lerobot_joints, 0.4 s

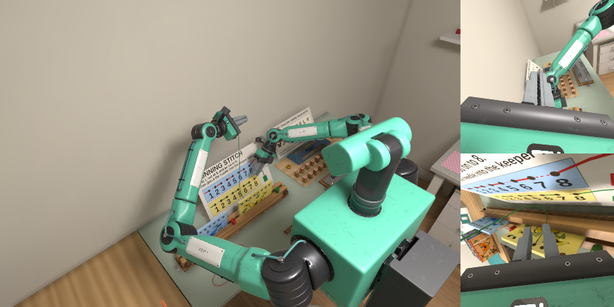R joints 73 44 -94 78 -61 54 -162, 661 -194 176, 0 62 -79, 1 -79 -62, 18. L joints 68 17 -49 89 101 -52 -62, 644 -111 549, 8 -97 -22, -87 5 -50, 2. Torso joints 786. Base. Camera -138 554 1279, 60 -45 -66, -63 -77 -5
{"right_j1.pos": 73.0, "right_j2.pos": 43.8, "right_j3.pos": -93.5, "right_j4.pos": 77.8, "right_j5.pos": -61.3, "right_j6.pos": 54.4, "right_j7.pos": -162.2, "right_grip.pos": 16, "left_j1.pos": 67.9, "left_j2.pos": 17.0, "left_j3.pos": -49.1, "left_j4.pos": 89.2, "left_j5.pos": 100.6, "left_j6.pos": -51.8, "left_j7.pos": -61.8, "left_grip.pos": 2, "t1.pos": 786.5, "forward.pos": 0.0, "left.pos": 0.0, "turn_left.pos": 0.0}

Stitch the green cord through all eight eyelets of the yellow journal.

{"right_j1.pos": 73.0, "right_j2.pos": 43.8, "right_j3.pos": -93.5, "right_j4.pos": 77.8, "right_j5.pos": -61.3, "right_j6.pos": 54.4, "right_j7.pos": -162.2, "right_grip.pos": 16, "left_j1.pos": 65.0, "left_j2.pos": 15.3, "left_j3.pos": -52.0, "left_j4.pos": 84.6, "left_j5.pos": 100.2, "left_j6.pos": -59.0, "left_j7.pos": -82.5, "left_grip.pos": 0, "t1.pos": 786.7, "forward.pos": 0.1, "left.pos": 0.0, "turn_left.pos": 0.0}
